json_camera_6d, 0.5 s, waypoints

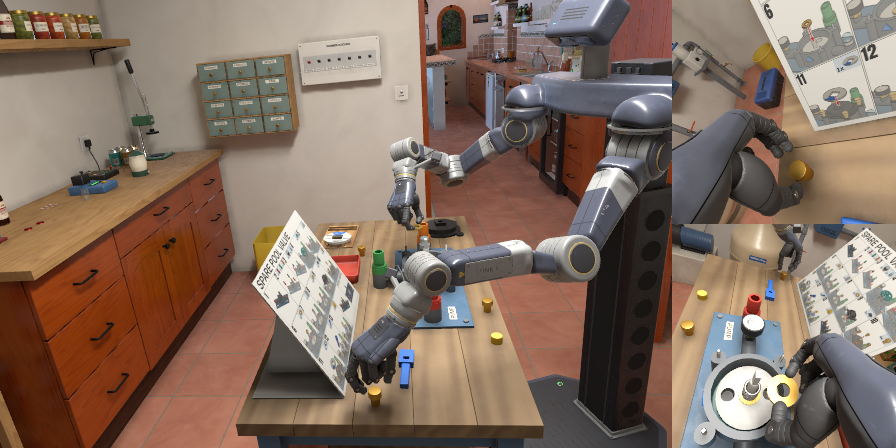R 226 13 1380, 33 92 18, -51 34 -79, 19, tips 16 23 107, 17 69 108, 6 45 62, -10 43 56, -22 42 51. L 74 301 941, 10 94 34, 94 -20 27, 38, tips 15 -20 125, 23 -73 126, 7 -73 126, -10 -40 66, -21 -39 59. Base. Camera 659, -10 -93 -34
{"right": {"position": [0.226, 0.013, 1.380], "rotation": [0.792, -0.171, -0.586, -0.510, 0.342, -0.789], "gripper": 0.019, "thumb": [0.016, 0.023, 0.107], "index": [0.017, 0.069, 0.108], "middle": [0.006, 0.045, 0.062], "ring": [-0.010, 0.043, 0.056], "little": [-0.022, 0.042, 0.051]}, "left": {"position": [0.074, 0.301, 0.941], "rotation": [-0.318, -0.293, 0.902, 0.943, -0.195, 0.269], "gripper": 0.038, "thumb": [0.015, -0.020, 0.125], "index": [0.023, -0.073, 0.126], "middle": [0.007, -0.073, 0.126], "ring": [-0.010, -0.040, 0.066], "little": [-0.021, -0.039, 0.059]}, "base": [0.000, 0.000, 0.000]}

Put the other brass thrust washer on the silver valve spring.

{"right": {"position": [0.247, 0.034, 1.352], "rotation": [0.821, -0.202, -0.533, -0.450, 0.346, -0.824], "gripper": 0.003, "thumb": [0.016, 0.030, 0.104], "index": [0.018, 0.061, 0.105], "middle": [0.007, 0.044, 0.063], "ring": [-0.010, 0.043, 0.056], "little": [-0.021, 0.041, 0.052]}, "left": {"position": [0.074, 0.300, 0.941], "rotation": [-0.318, -0.293, 0.902, 0.943, -0.195, 0.269], "gripper": 0.038, "thumb": [0.015, -0.021, 0.125], "index": [0.023, -0.073, 0.126], "middle": [0.007, -0.073, 0.126], "ring": [-0.010, -0.040, 0.066], "little": [-0.021, -0.040, 0.059]}, "base": [0.000, 0.000, 0.000]}
